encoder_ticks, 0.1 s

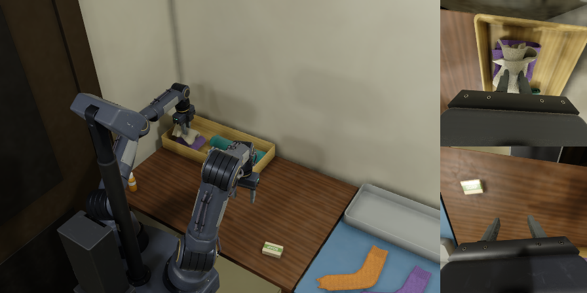R joints -35 15 -23 111 -16 60 10, 391 -166 171, 0 0 -100, -19 98 0, 60. L joints 13 65 20 26 -38 85 -94, 686 341 97, 6 0 -100, 100 0 6, 19. Torso joints 493. Base. Camera -607 -828 1376, 62 47 -63, 57 -82 -5
1647,2223,1785,3306,1871,2734,2162,60,2199,2793,2271,2346,1620,3010,973,19,493,0,0,2048

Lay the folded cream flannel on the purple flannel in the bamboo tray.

1647,2223,1785,3306,1871,2734,2162,60,2199,2801,2269,2339,1620,3013,972,15,493,0,0,2048
